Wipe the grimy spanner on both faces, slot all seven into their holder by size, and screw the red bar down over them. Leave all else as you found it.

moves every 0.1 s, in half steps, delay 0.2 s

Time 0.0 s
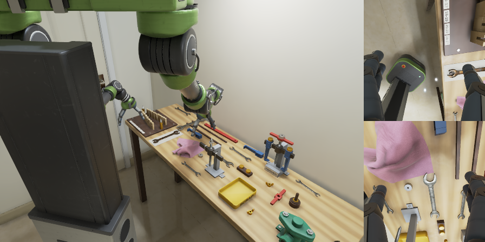C530 R523679528500600501585500553126t500425646i512574647m488574647e510600458 L413676557500600501593499537126t500575645i512426647m488426647e385618464

R499498496 L500498498
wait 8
R498496498502500500500t500501500i500499500m500499500 L500494498t500499500i500501500m500501500
R501492504512500498500t500509500i500491500m500491500 L499476496t500491500i500509500m500509500
R503486508525500493500t500512500i500488500m500488500 L499454494502502500500t500488500i500512500m500512500
R503474506541500489500t500511499i500489499m500489499 L497432482512510500500t500489500i500511500m500511500
R500460500551500487500t500510499i500490499m500490499 L496418468524520498500t500489500i500511500m500511500
R491442481557504490500t500501500i500499500m500499500 L495420448538532497500t500489500i500511500m500511500
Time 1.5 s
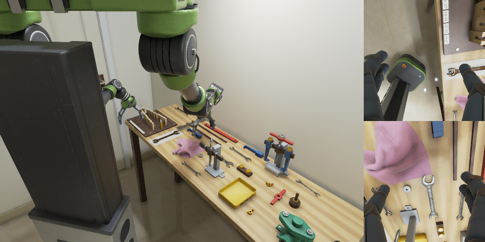C530 R524678530502600509585494553111t500435646i512563647m488563647e507607452 L414672557501600502593499537112t500565646i512436647m488436647e385618462

R481424461560508495500t500513501i500490501m500490501 L494430432550544497500t500489500i500511500m500511500
R466416437558514508500t500503500i500497500m500497500 L492442420560552497500t500489500i500511500m500511500
R454416423555520523500t500517501i500487501m500487501 L493450416564556497500t500489497i500511496m500511496
R445422416551524538500t500499499i500500499m500500499 L493452416566558496500t500489492i500511491m500511491
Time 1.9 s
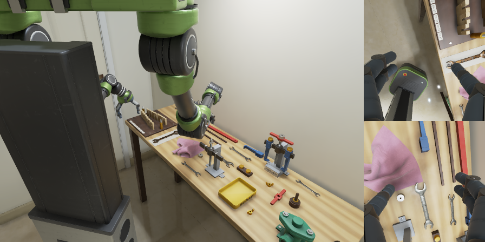C530 R522668528508591540585473545092t500445646i512555647m488555647e500621429 L413659549505597524598491517086t500552646i512449647m488449647e382625445

R440426415548526544500 L491454416566558494500t500488486i500513485m500513485
R441430417545526547500t500494499i500504499m500504499 L492456420566556494500t500488487i500511488m500511488
R443434421543524545500 L492460422562554495500t500489492i500511493m500511493
R451444431537522538500 L492464434556546496500t500489496i500510497m500510497
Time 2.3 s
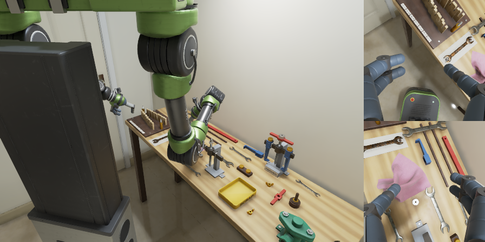C530 R512653513498574567596482523089t500447645i512553646m488553646e491629404 L411650534523578558596490475050t500535633i512468633m488468633e379629422

R462456446530518531500 L495470446544538498500t500491498i500506499m500506499
R473470464520512521500 L496480466530526499500t500494499i500506499m500506499
L499490482t500497498i500502499m500502499
L501496494506506499500t500492496i500507498m500507498
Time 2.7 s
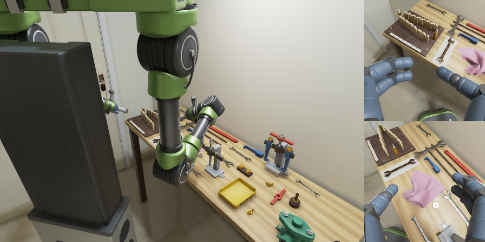C530 R505644504493560580599497511090t500446645i512553646m488553646e482629388 L411644525539560570588498453031t500524629i512476631m488476631e379629410

R500500498 Lt500498500i500502500m500502500
Lt500494498i500505499m500505499
Lt500503502i500499501m500499501
Lt500503502
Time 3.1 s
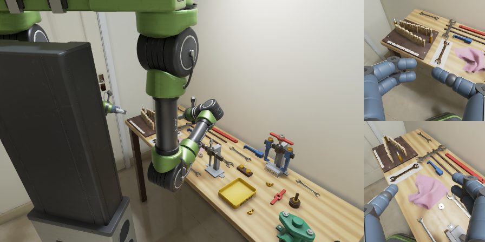C530 R504643503493558581600500509090t500446645i512553646m488553646e482629386 L411644524542557570586500449021t500519628i512481630m488481630e379629409

hold
R497498496 L497498496
R497498496 L497498496
hold
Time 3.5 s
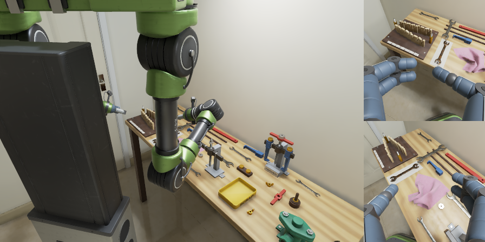C530 R503643502493558581600500509090t500446645i512553646m488553646e482629386 L411643524542557570586500449024t500521629i512480630m488480630e379629409

hold
R499498496 L499498496
hold
Re500510502 Le500510502
R500498498e503520506 L500498498e499520506
Re503530508 Le499530508
Re506536509 Le500536510
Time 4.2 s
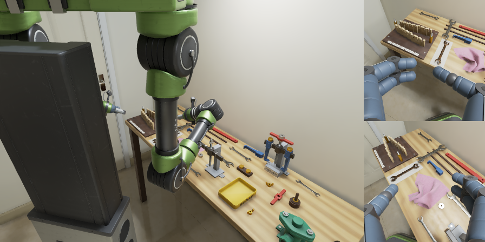C530 R503643502493558581600500509090t500446645i512553646m488553646e481630386 L410643523542557570586500449024t500521629i512480630m488480630e379630409

R500496498e506540511 Le498540513
Re506546513 Le499546514
Re509550515 Le499550516
Re509554517 Le497554519
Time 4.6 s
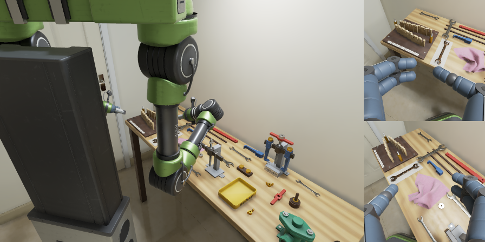C530 R503643502493558581600500509090t500446645i512553646m488553646e482637388 L411643524542557570586500449024t500521629i512480630m488480630e379637411

Re512554520 Le498554523
Re512554520 Le498554525
Re512554522 Le498554525
Re514552522 Le497552527
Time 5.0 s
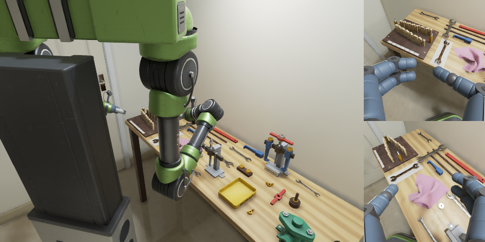C530 R503643502493558581600500509090t500446645i512553646m488553646e484646391 L410643523542557570586500449024t500521629i512480630m488480630e379646414

Re514548522 Le497548527
R500500498e512542520 Le498542523
Re511534518 L500500498e498534521
Re509528515 L500500498e499528516
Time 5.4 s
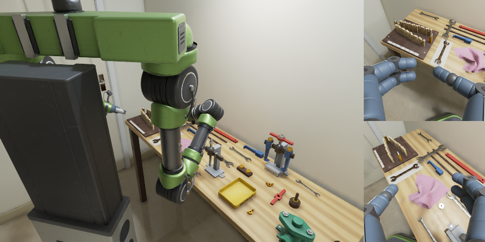C530 R503643502493558581600500509090t500446645i512553646m488553646e486654394 L411643523542557570586500449024t500521629i512480630m488480630e379654419

Le498520513
hold
hold
hold
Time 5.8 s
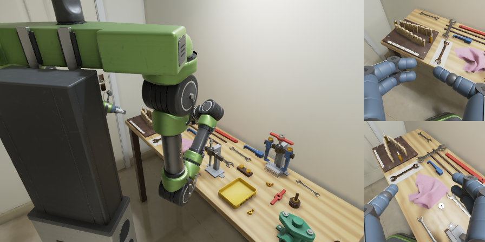C530 R503643502493558581600500509090t500446645i512553646m488553646e488658396 L411643524542557570586500449024t500521629i512480630m488480630e378658421

hold
B500503497
B501511489
R498500498 B503521479
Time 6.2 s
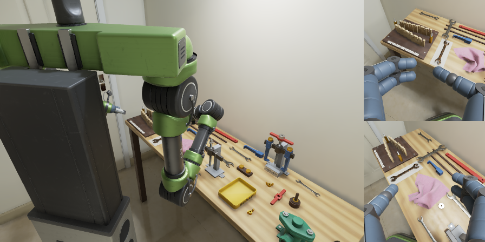C530 R504643502493558581600500509090t500446645i512553646m488553646e487658396 L411643524542557570586500449024t500521629i512480630m488480630e378658421

B505531469
R490498502500500500500 B506539461
B507547452
B509554445
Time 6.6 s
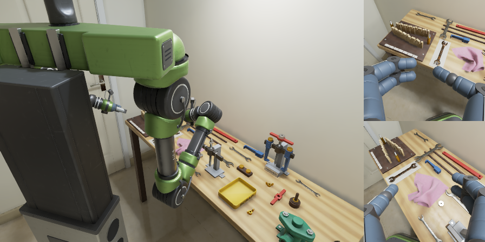C530 R501643499501557582600500499090t500446645i512553646m488553646e477658396 L411643530549557566580500440024t500521629i512480630m488480630e370658430

B510560439
B511564435
R496500501 B512567432
B513568430
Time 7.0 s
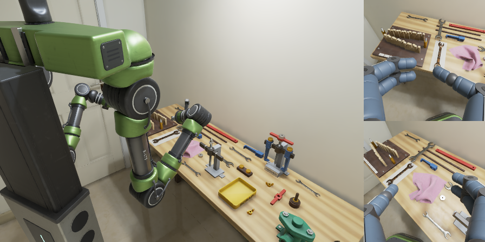C530 R498643495514557581599500483090t500446645i512553646m488553646e455658397 L413643540559557557570500428024t500521629i512480630m488480630e356658449

B513568430
B512567432
B511564435
B510560439
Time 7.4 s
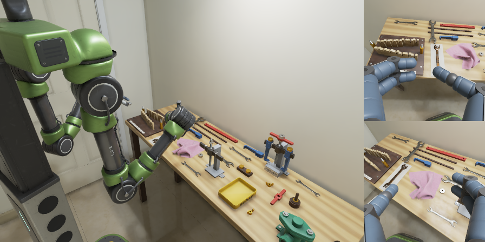C530 R490643491532557575592500461090t500446645i512553646m488553646e430658404 L419643554570557542552500414024t500521629i512480630m488480630e343658476

B509554444
B508547451
B506539460
B504531469
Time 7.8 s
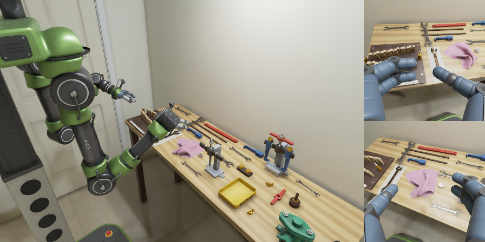C530 R486643490543557570585500448090t500446645i512553646m488553646e411658413 L424643562576557532539500408024t500521629i512480630m488480630e338658498

B503522478
B502511488
hold
hold
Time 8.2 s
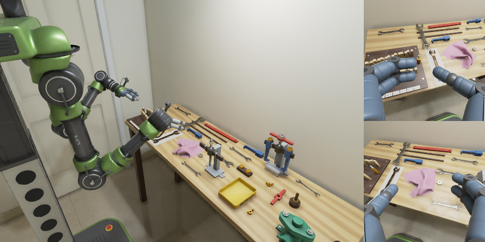C530 R484643489547558567582500442090t500446645i512553646m488553646e403658418 L427643566578557526532500405024t500521629i512480630m488480630e336658508

hold
hold
hold
hold
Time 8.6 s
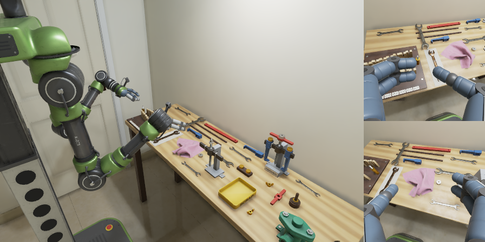C530 R484643488547557567582500442090t500446645i512553646m488553646e404658418 L428643564578557526532500405024t500521629i512480630m488480630e336658507

R500514512500504500500
R507532525500508500500
R510556543500512500500
R514572556500518500500
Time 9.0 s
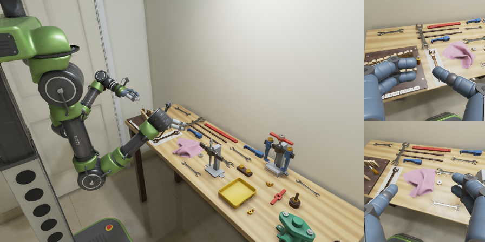C530 R485646491549558566580500440090t500446645i512553646m488553646e403658418 L427643565578557526532500405024t500521629i512480630m488480630e336658508

R514586569500520500500
R516594576500522498500
R516598580500522498500
R518598580500524498500
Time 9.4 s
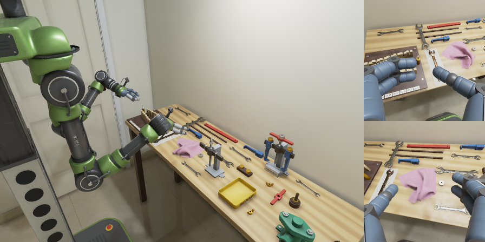C530 R488661503556558559573500431090t500446645i512553646m488553646e400658417 L427643565578557526532500405024t500521629i512480630m488480630e336658508

R518594576502522500500
R517586570502522500500
R512570557502518500500
R510554543500514500500
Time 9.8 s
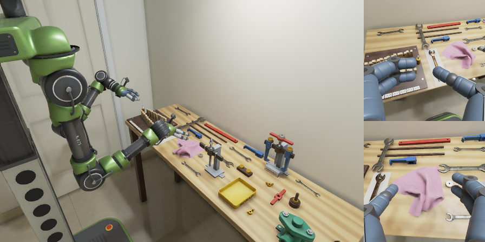C530 R491675514563558553564500423090t500446645i512553646m488553646e402658418 L427643565578557526532500405024t500521629i512480630m488480630e336658508

R505532526
hold
hold
hold
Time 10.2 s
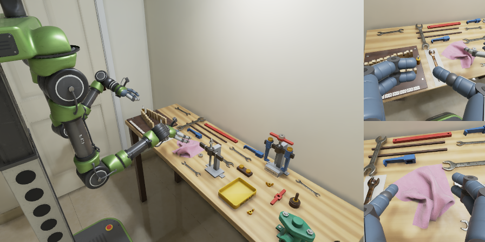C530 R493682520566558548559500420090t500446645i512553646m488553646e404658420 L427643565578557526532500405024t500521629i512480630m488480630e336658508

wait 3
R502498498
hold
R502498498
hold
hold
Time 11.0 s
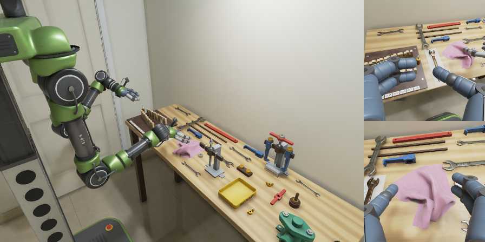C530 R493682520566558549559500420090t500446645i512553646m488553646e404658420 L427643565578557526532500405024t500521629i512480630m488480630e336658508

R504514501t500505500i500494500m500494500
R509532505
R516556509t500505500i500494500m500494500
R521572513t500505500i500494500m500494500
R523582514t500505500i500494500m500494500
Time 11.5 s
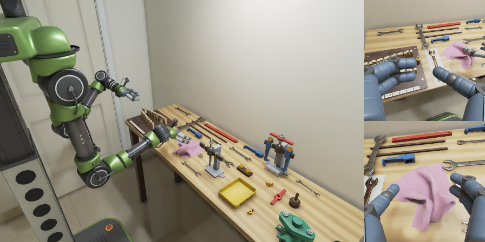C530 R495687521566558549559500420080t500451645i512548646m488548646e405658421 L427643565578557526532500405024t500521629i512480630m488480630e336658508

R523582514t500505500i500495500m500495500
R519570513t500505500i500495500m500495500
R514554510t500505500i500495500m500495500
R507532505t500505500i500495500m500495500
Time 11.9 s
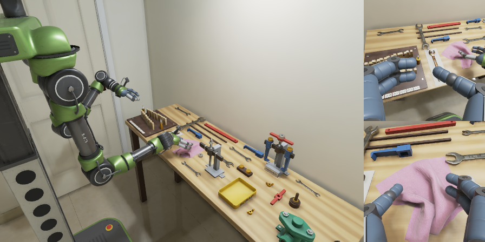C530 R498699523566558549559500420069t500456645i512542646m488542646e409657425 L427643565578557526532500405024t500521629i512480630m488480630e336658508

Rt500505500i500495500m500495500
Rt500505500i500495500m500495500
Rt500505500i500495500m500495500
Rt500505500i500495500m500495500
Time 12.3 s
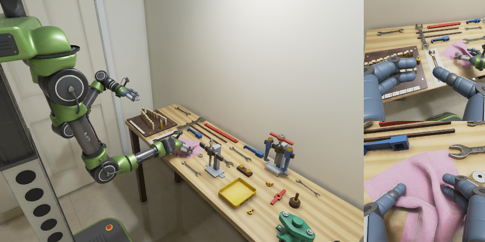C530 R500705524566557549559500420057t500463645i512536646m488537646e411657426 L427643565578557526532500405024t500521629i512480630m488480630e336658508

Rt500505500i500495500m500495500
Rt500505500i500495500m500495500
R498500498502500500500t500505500i500495500m500495500
Rt500505500i500495500m500495500
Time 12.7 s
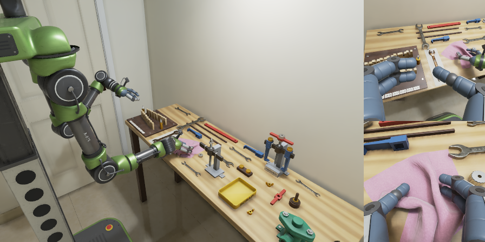C530 R500705524566557548559500420048t500468645i512531646m488534646e411657426 L427643565578557526532500405024t500521629i512480630m488480630e336658508

Rt500505500i500495500m500495500
R498500498500500500500t500505500i500496500m500495500
Rt500505500i500496500m500495500
R498500500t500505500i500496500m500495500
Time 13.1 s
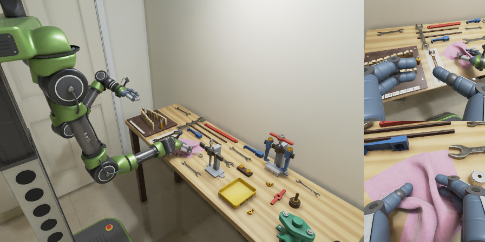C530 R500705524566557549559500420036t500475645i512524646m488530647e410657426 L427643565578557526532500405024t500521629i512480630m488480630e336658508

Rt500505500i500496500m500495500
Rt500505500i500496500m500495500
Rt500505500i500496500m500495500
Rt500505500i500496500m500494500
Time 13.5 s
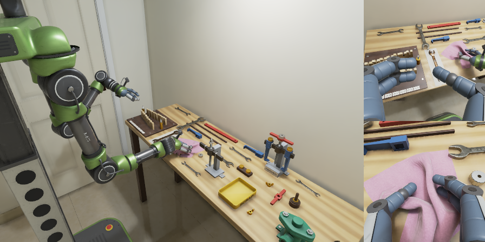C530 R500705524566557549559499420026t500481645i512520646m488527647e410657426 L427643565578557526532500405024t500521629i512480630m488480630e336658508

Rt500505500i500496500
Rt500505500i500496500m500494499
Rt500505500i500496500m500494499
Rt500505500i500496500m500494499
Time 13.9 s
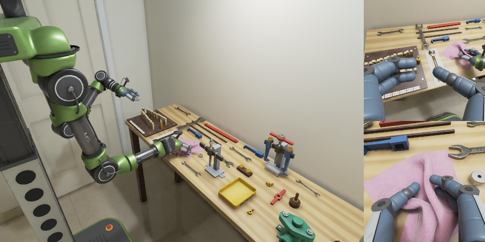C530 R500705524566557549559499420015t500487646i512515646m488523647e410657426 L427643565578557526532500405024t500521629i512480630m488480630e336658508

Rt500505500i500496500m500495500
Rt500505500i500496500m500495500
Rt500505500i500495500m500495500
Rt500505500i500495500m500494500
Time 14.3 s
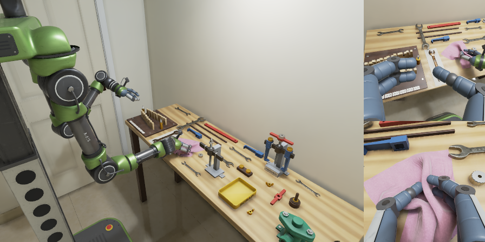C530 R500705524566557549559500420005t500493646i512511646m488519647e410657426 L427643565578557526532500405024t500521629i512480630m488480630e336658508

R498498498t500505500i500495500m500494500
R498482498i500495500m500494500
R498460498i500493499m500493499
R500434500i500492499m500493499
